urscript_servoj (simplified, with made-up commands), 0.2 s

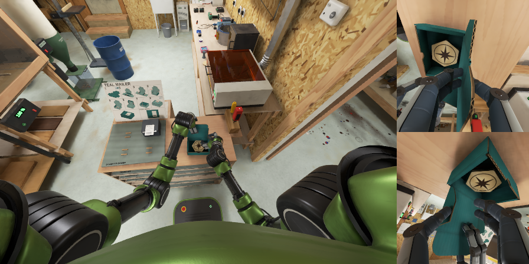R joints -24 -18 115 -51 -48 -79, 506 -98 1004, 62 30 -72, -64 72 -25, 42, tips 0 -31 146, 12 28 147, -12 28 147. L joints -25 13 97 -6 -67 -150, 571 -30 1026, 2 -25 -97, 100 0 2, 0, tips 0 7 144, 12 -6 145, -12 -7 146. Torso joints 770. Base. Camera 98 -7 1761, 53 -5 -85, -9 -100 0
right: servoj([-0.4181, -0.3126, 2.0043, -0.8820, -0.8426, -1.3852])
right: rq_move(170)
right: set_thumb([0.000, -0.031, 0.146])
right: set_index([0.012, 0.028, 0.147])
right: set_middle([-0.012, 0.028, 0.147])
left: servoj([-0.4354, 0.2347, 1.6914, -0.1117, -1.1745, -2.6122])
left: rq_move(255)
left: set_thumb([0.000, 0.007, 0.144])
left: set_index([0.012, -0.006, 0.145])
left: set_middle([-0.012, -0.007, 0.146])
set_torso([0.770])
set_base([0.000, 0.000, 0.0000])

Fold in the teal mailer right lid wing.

right: servoj([-0.5054, -0.2785, 1.9485, -1.0198, -0.8886, -1.2429])
right: rq_move(180)
right: set_thumb([0.000, -0.026, 0.145])
left: servoj([-0.4365, 0.2314, 1.6722, -0.1155, -1.1616, -2.6086])
left: rq_move(254)
left: set_thumb([0.000, -0.014, 0.131])
left: set_index([0.012, 0.011, 0.138])
left: set_middle([-0.012, 0.011, 0.136])
set_base([0.000, 0.000, 0.0001])
